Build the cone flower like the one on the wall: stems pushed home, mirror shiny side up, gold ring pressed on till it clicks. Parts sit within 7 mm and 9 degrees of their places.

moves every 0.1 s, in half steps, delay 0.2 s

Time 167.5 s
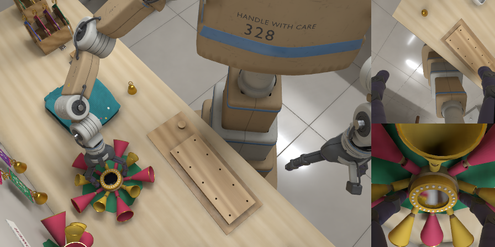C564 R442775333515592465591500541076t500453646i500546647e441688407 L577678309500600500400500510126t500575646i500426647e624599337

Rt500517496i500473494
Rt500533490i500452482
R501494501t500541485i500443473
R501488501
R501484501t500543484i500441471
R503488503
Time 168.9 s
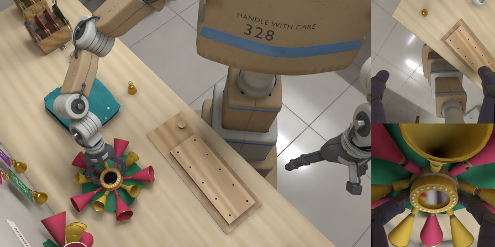C564 R442774333515592465591500541061t500462645i500540646e440687407 L577678309500600500400500510126t500575646i500426647e624599337

R503506503t500528493i500459487
Rt500499500i500500501
Rt500497500i500502500
Rt500496500i500503500
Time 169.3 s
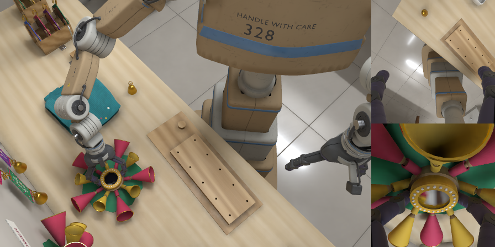C564 R442775333515592465591500541061t500462645i500540646e441687407 L577678309500600500400500510126t500575646i500426647e624599337

Rt500494500i500505500
Rt500494501
Rt500497501i500502500
hold
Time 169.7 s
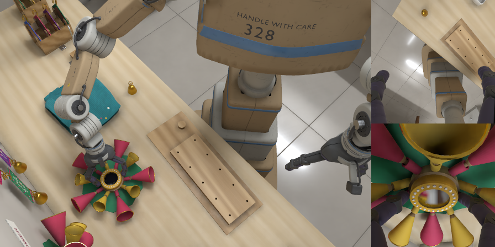C564 R442775333515592465591500541070t500457645i500544646e441687407 L577678309500600500400500510126t500575646i500426647e624599337

R501494501
R501488501
R503476503
R503462503
R506452505499500501500e491490513
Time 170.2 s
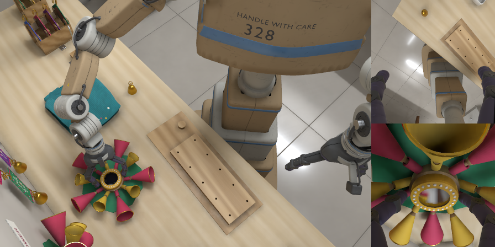C564 R441774333515592465591500541075t500454646i500546647e440687407 L577678309500600500400500510126t500575646i500426647e624599337

R512446508497498506500
R526448516495498509500
R545454524492498512500
R560458532492498512500
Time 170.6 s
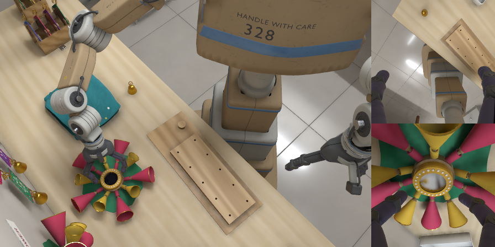C564 R442765333513592464591503541075t500454646i500546647e438684411 L577678309500600500400500510126t500575646i500426647e624599337

R571460537492498512500
R576458541492500512500
R573460544492500512500
R562464542492500509500
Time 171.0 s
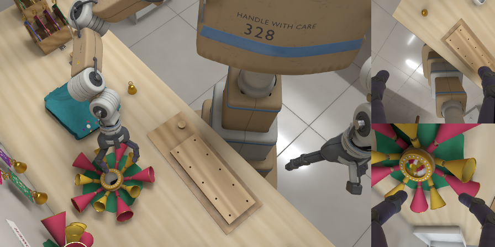C564 R454756339505591459590514542075t500454646i500546647e437683421 L577678309500600500400500510126t500575646i500426647e624599337

R546472539493500507500
R530480527495502506500e516508525
R518490516e515512516
R510496509499500501500e510506507
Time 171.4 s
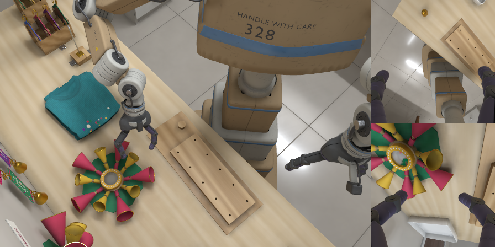C564 R467748348498589454589523540075t500454646i500546647e439683430 L577678309500600500400500510126t500575646i500426647e623599337

R504498504
hold
hold
hold
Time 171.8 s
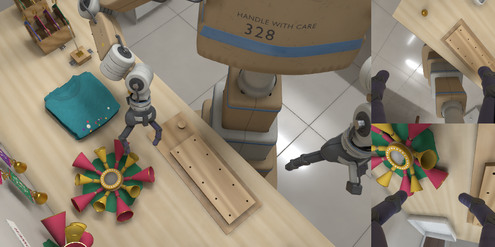C564 R469747350496588453588525539075t500454646i500546647e441684433 L577678309500600500400500510126t500575646i500426647e623599337

L503498503
hold
R503498503
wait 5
R500498503
hold
hold
hold
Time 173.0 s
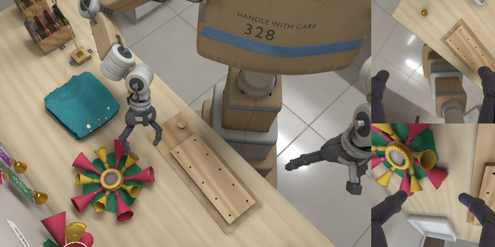C564 R469747350496588453588525539075t500454646i500546647e442684433 L577678309500600500400500510126t500575646i500426647e623599337

hold
hold
hold
hold
